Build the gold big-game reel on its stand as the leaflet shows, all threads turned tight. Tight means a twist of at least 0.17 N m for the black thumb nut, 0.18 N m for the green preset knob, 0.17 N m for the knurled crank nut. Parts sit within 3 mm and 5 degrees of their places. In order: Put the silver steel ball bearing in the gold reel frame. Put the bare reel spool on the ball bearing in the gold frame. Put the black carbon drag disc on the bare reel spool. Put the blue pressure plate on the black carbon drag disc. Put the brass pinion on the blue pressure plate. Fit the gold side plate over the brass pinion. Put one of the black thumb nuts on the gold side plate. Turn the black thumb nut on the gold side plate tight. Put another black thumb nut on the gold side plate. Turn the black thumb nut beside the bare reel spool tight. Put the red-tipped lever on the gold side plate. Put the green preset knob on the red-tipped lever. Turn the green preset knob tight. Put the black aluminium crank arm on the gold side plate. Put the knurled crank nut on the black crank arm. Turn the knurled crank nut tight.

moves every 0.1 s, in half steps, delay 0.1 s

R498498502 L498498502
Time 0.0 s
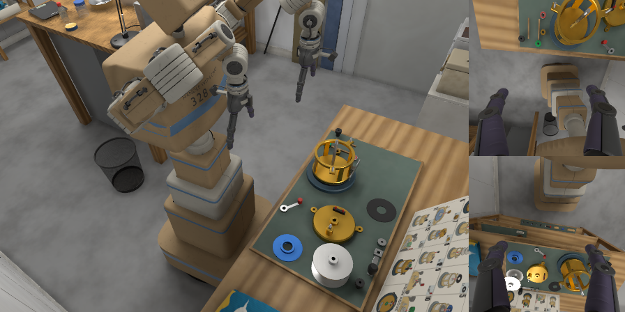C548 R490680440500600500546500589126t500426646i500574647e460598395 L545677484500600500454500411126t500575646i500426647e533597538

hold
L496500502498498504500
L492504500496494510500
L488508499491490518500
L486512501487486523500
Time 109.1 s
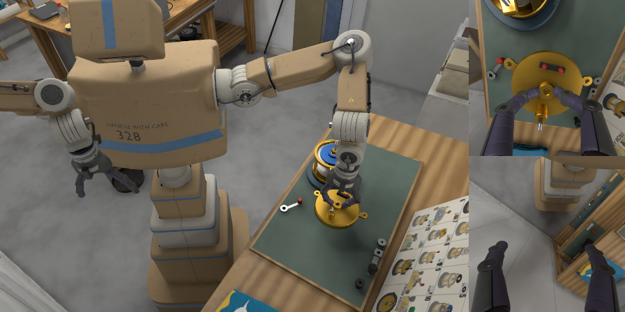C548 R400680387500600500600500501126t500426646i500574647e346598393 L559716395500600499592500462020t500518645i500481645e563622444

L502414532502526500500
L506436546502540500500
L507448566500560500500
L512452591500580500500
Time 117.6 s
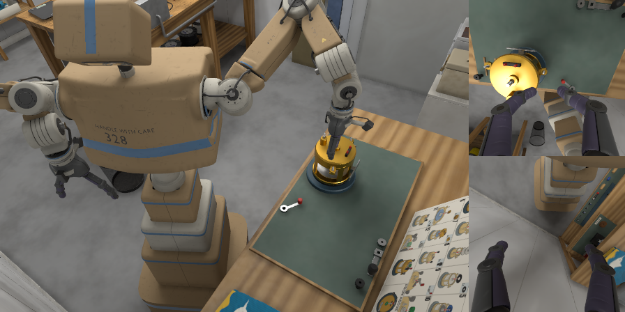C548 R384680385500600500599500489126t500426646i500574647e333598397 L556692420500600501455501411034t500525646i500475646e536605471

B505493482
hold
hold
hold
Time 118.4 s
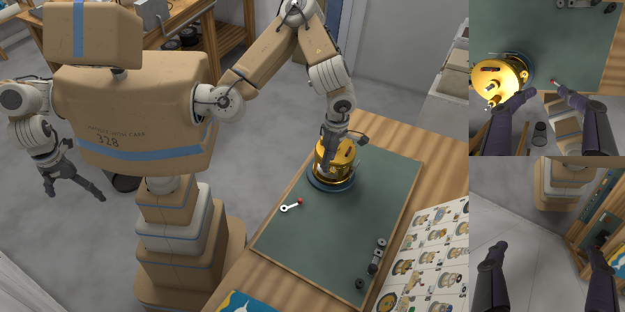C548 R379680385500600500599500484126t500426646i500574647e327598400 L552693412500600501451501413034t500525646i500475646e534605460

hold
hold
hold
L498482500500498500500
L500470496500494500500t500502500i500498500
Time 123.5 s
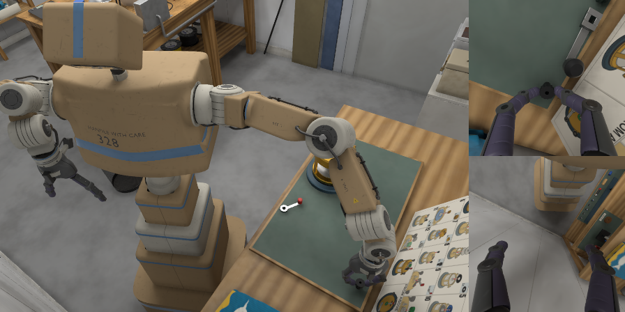C548 R379680385500600500599500484126t500426646i500574647e327598401 L566741343500600500599500488022t500520646i500481647e541640386

Lt500485494i500523490
Lt500484494
hold
hold
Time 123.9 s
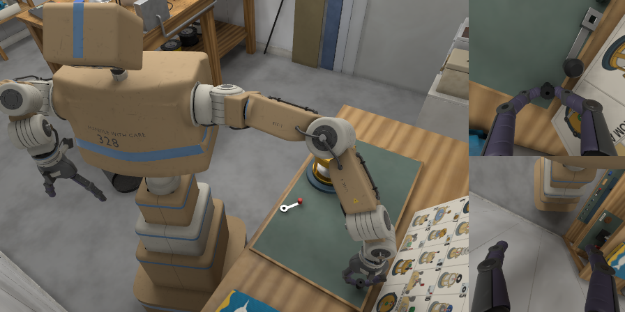C548 R379680385500600500599500484126t500426646i500574647e327598401 L566741343500600500599500488019t500519645i500484646e541640386

L498474502
L498450506500496500500
L497432518500482500500e509462522
L496434536500466500500e518462541
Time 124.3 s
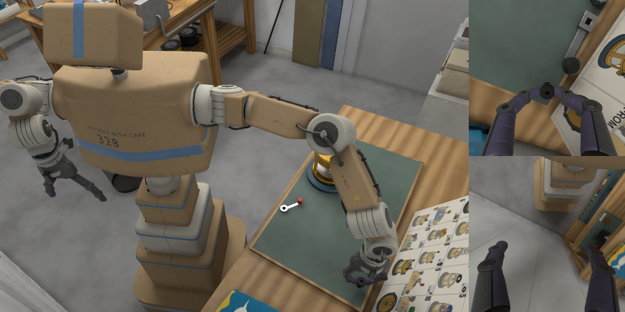C548 R379680385500600500599500484126t500426646i500574647e326598401 L566736343500600500599500489019t500519645i500484646e542637388

L495444558500444500500e533478568
L495460574500430500500e542510582
L493474562502440500500e535532568
L494484542502460500500
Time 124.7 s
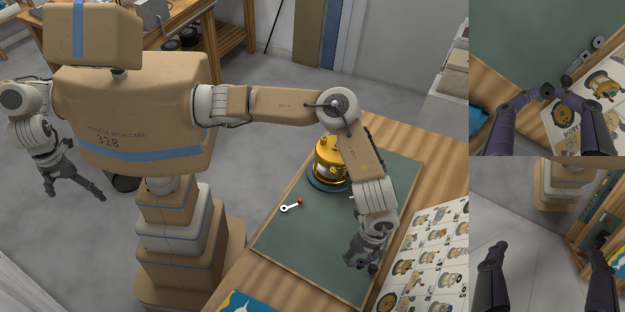C548 R379680386500600501599500484126t500426646i500574647e327598401 L566726353500600499597500524019t500519645i500484646e549634402

L496488532502470500500
L497488530502474500500e509526524
Re502500500 L495488530502476500500e507508520
L495488530500476500500
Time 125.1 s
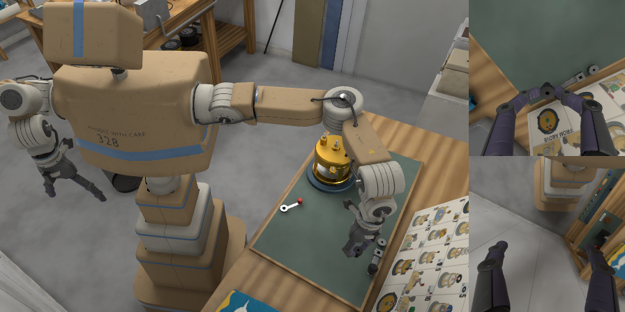C548 R379680385500600501599500484126t500426646i500574647e326598400 L565724359500600500589500547019t500519645i500484646e553641409

L495486530500476498500
L496488536502472500500
L495480554500450500500e494434538
L492470580500420500500e491420564
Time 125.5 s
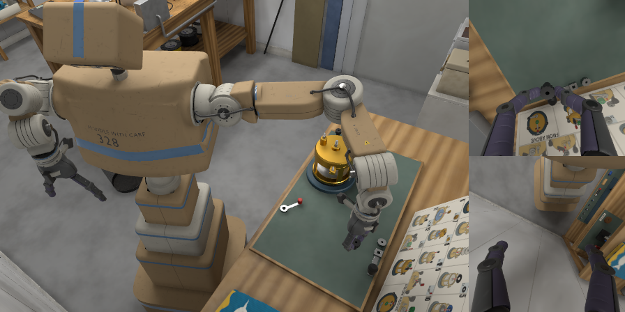C548 R379680386500600500599500484126t500426646i500574647e326598401 L565722365500600500579500562019t500519645i500484646e553636414

L489462602500402500500
L489462606500396502500
L491464602500396502500
L493464600500396502500
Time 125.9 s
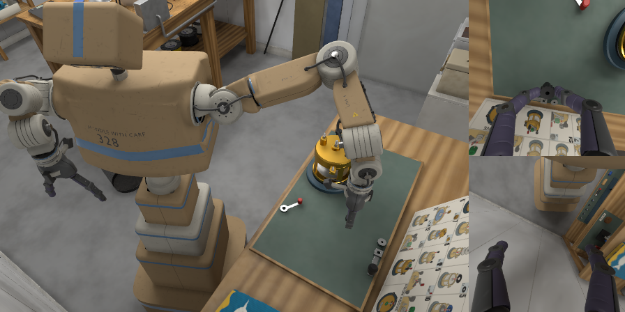C548 R379680386500600500599500484126t500426646i500574647e326598401 L563716382501600500528500596019t500519645i500484646e551621430

L493464602500396500500
L491464602500396500500e470486591
L491462600502396502500e464490588
L491462598502398502500
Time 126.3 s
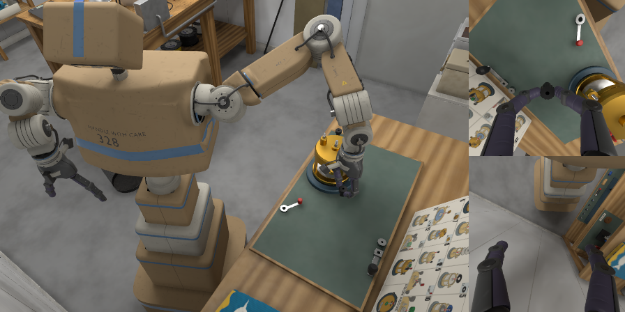C548 R379680386500600501599500484126t500426646i500574647e327598400 L562709403501600499456501590019t500519645i500484646e545615450

L492466590502408502500
L492474576500422500500
L495486554500442500500e476506543
L496498536500464500500e493522528
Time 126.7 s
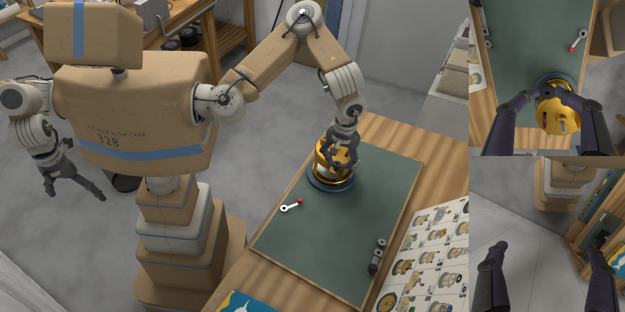C548 R379680386500600500599500484126t500426646i500574647e327598401 L561703421500600499410500545019t500519645i500484646e536613465

L499506516502484500500
L500508506
L498506502
L498502502500500500500
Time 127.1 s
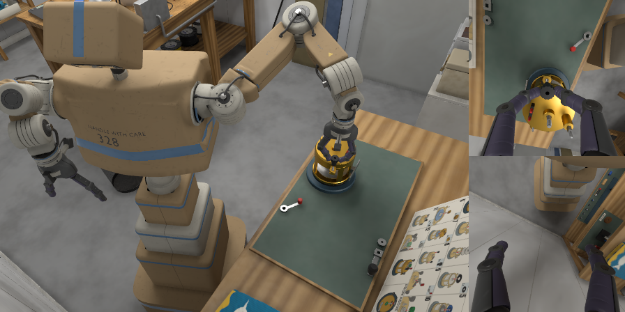C548 R379680386500600500599500484126t500426646i500574647e327598400 L561704425500600500404500529019t500519645i500484646e535616469

L498500502
hold
L498498502
L498498502
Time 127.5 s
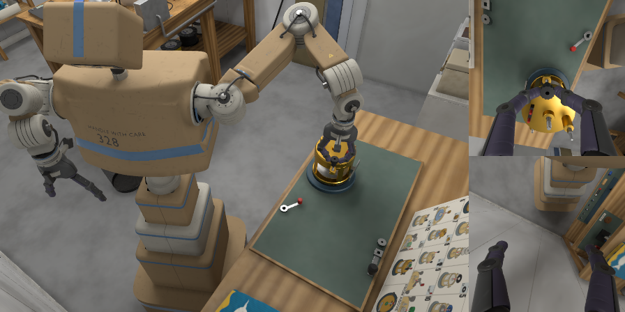C548 R379680386500600500599500484126t500426646i500574647e327598401 L561705425500600500404500529019t500519645i500484646e536617469

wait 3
L500500502
L500502502
L498504502
L498506502
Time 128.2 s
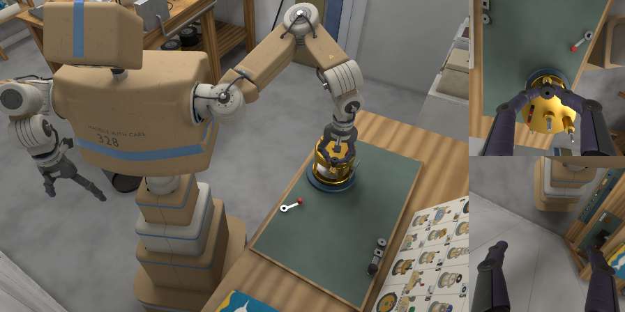C548 R379680386500600500599500484126t500426646i500574647e327598401 L561705425500600500404500529019t500519645i500484646e536617469

L498508502
L498508502
L498506502
L498506502
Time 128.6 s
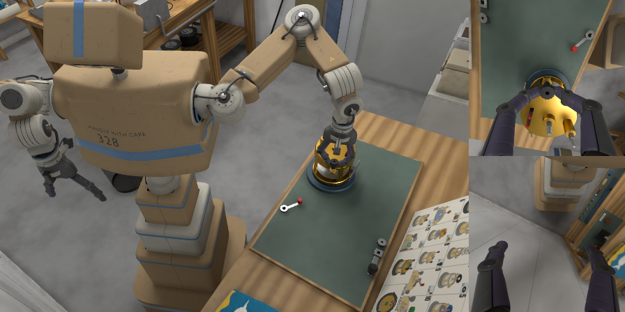C548 R379680386500600500599500484126t500426646i500574647e327598401 L561707425500600500404500529019t500519645i500484646e537618469

L498506502
L498506502i500521492
hold
hold
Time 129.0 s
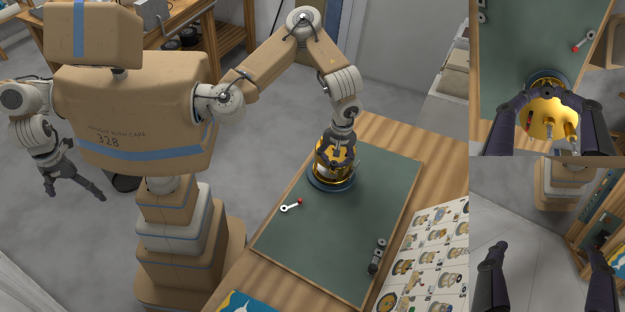C548 R379680385500600500599500484126t500426646i500574647e327598401 L560709425500600500404500529019t500518645i500483646e537619469

L498498502
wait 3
L500498502500504500500
L500498504498526500500t500481492i500526488
L500500504498554500500t500481491i500527487
L498500504500586500500
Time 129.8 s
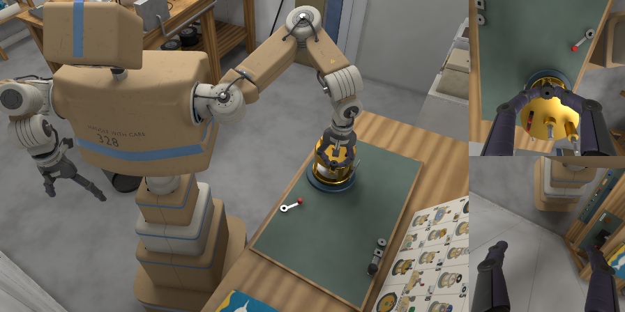C548 R379680385500600500599500484126t500426646i500574647e327598400 L561709425500600500406500535018t500518645i500483646e537619469

L498498504500608500500i500526488
L498498504500618500500t500480491i500528487
L498498504500620498500
L498498504500622498500i500529486
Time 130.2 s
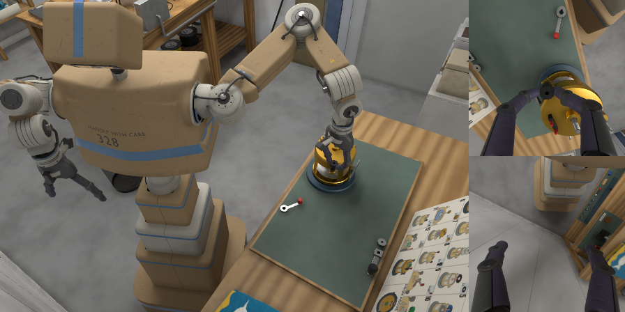C548 R379680385500600500599500484126t500426646i500574647e327598400 L560709425500600500450500587018t500518645i500483646e536616468

L498498502500620500500e500492494
L500498502500620500500
L500498504500622500500
L498498504500624498500
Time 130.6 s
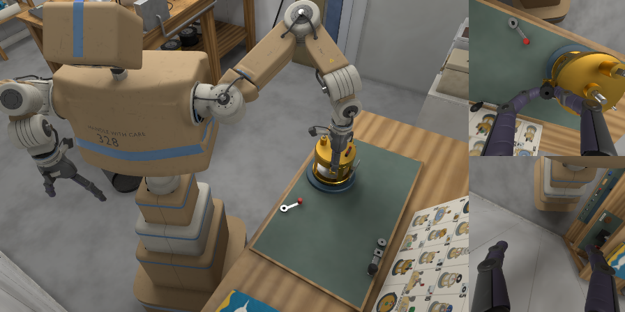C548 R379680386500600500599500484126t500426646i500574647e327598400 L560709425500600499531501595018t500518645i500483646e536614467

L498498504500620498500
L500498504500620498500
L500498504502620500500
L498498504502620500500e500492492
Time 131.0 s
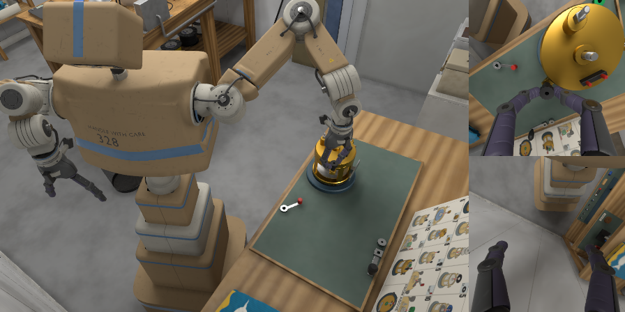C548 R379680386500600500599500484126t500426646i500574647e327598400 L560709425500600499593500538018t500518645i500483646e535611466

L498498502500620500500
L500498504498622500500e500500500
L500498504500622498500
L498498504500624498500e502502500
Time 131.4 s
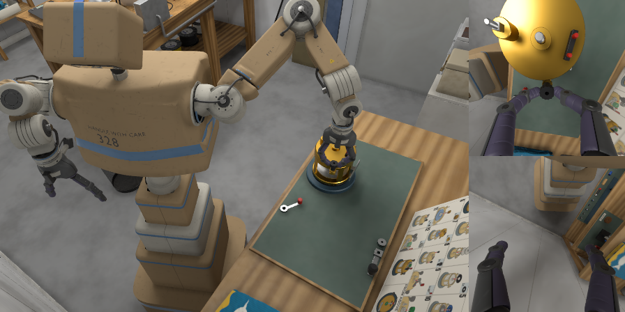C548 R379680386500600500599500484126t500426646i500574647e327598401 L560709425499600500590500457018t500518645i500483646e535609464

L498498504500622498500
L500498504500622500500e500502500
L500498504500620500500
L500498502500620500500e502500498
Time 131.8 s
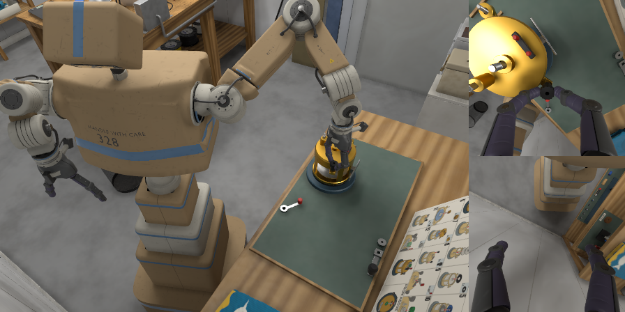C548 R379680386500600500599500484126t500426646i500574647e327598400 L561709425500600500525500403018t500518645i500484646e534609464

L500498502500622500500
L500498502500622500500i500527487e502500498
L498498504500620500500t500485494i500521491
L498498504500600500500t500495498i500508497e500502502
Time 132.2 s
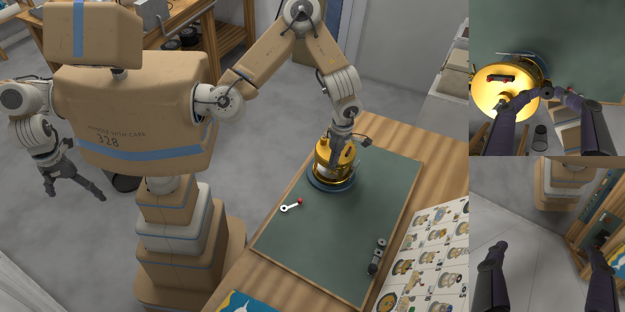C548 R379680386500600500599500484126t500426646i500574647e327598401 L561709425500600500445500417018t500518645i500484646e535608463

L500498504500574500500t500501500i500499500
L498498502498518500500t500503500i500497500
L498498504500464500500i500497500
L498498502500418500500
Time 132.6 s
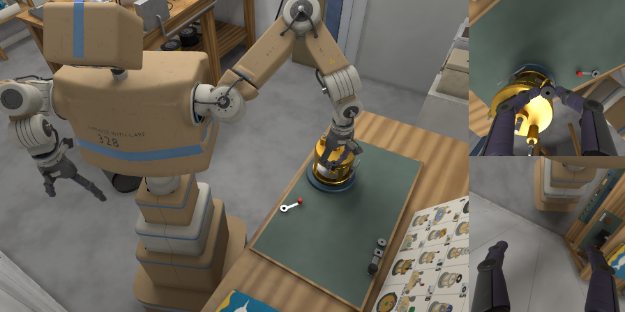C548 R379680386500600500599500484126t500426646i500574647e327598401 L561709425500600500412500452022t500521645i500482646e534608463

L498498502500392500500t500501500
L498496500500382500500e505518512
L498496502500376500500t500499500i500498500
L498496502500378500500t500500501
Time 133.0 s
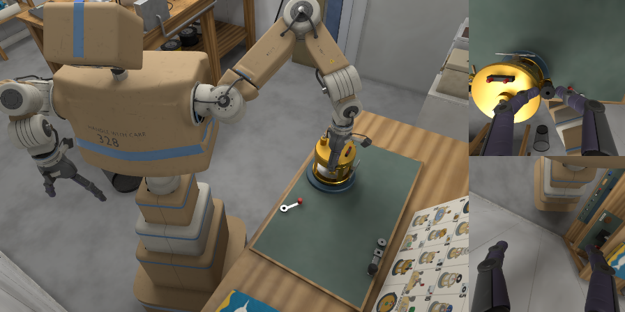C548 R379680385500600500599500484126t500426646i500574647e327598401 L561709425500600500462500407026t500522645i500480646e535610465

L498498502500380500500i500498500
L498498502500380500500t500501500
L498498502500380500500t500501500
L498496502500378500500e506516508
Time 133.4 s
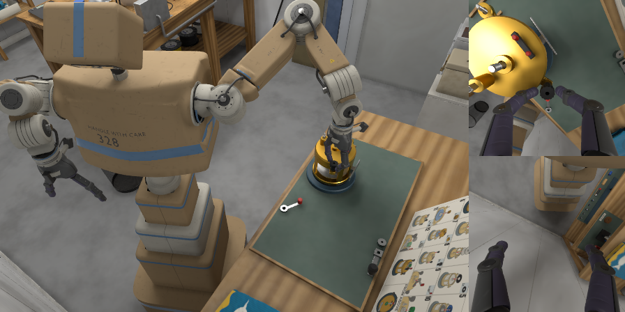C548 R379680386500600500599500484126t500426646i500574647e327598401 L561709425500600500545500411028t500522646i500478646e535613466

L498496502500378500500i500499500
L500498502500376500500
L500498502500378500500
L498498502500380500500
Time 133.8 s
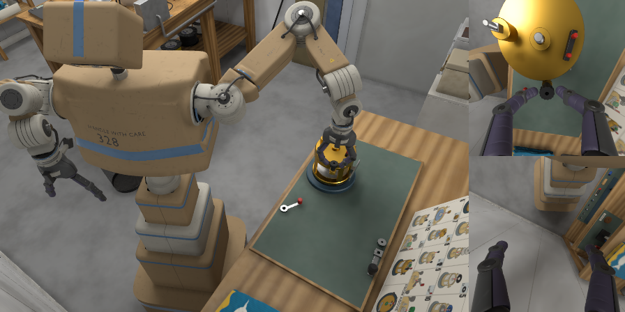C548 R379680386500600500599500484126t500426646i500574647e327598400 L561709425500600500597500476029t500523646i500477646e536616468

L498496502500380500500e506518504
L498496502500378500500
L498498502500376500500
L498498502500378500500e502498494
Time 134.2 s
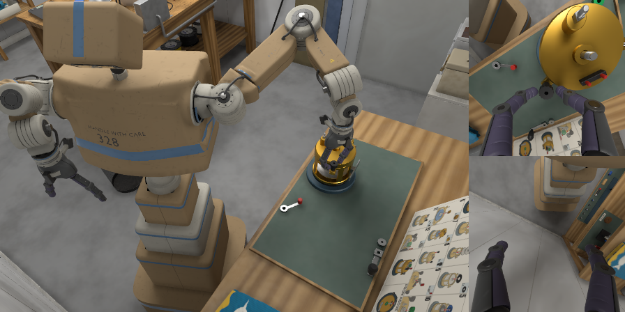C548 R379680386500600500599500484126t500426646i500574647e327598400 L561709425500600500582500557029t500523646i500477646e537619469

L498496502500380500500
L498496502498378500500
L498498502498378500500
L500498504500380502500
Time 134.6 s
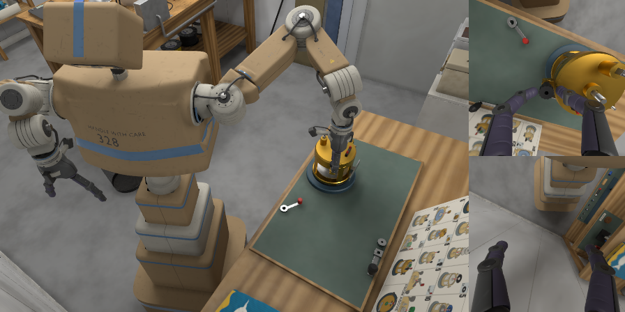C548 R379680385500600500599500484126t500426646i500574647e327598400 L561709425501600500510500599029t500523646i500477646e537619469

L500496502500380502500e500490494
L498496502500378500500
L498496502500382500500t500495500i500504500
L498498502498398500500
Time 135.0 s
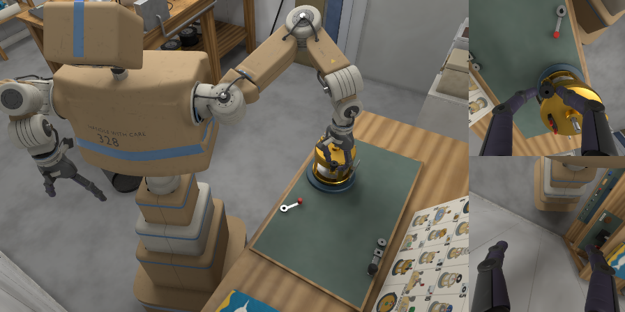C548 R379680385500600500599500484126t500426646i500574647e327598401 L561709425500600500433500574029t500523646i500477646e537619469

L498498502500424500500
L498498502500456500500
Lt500491497i500512496
Lt500485493i500521491
